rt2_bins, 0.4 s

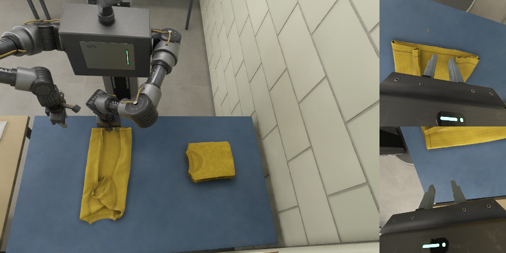R 352 -205 981, 0 0 -100, 100 8 0, 39. L 322 -13 826, 0 8 -100, 0 100 8, 28. Base. Camera 926 159 2075, -44 17 -88, 7 99 15

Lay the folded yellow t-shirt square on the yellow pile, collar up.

0 128 128 128 128 128 128 165 128 132 146 120 128 145 186 128 128 128
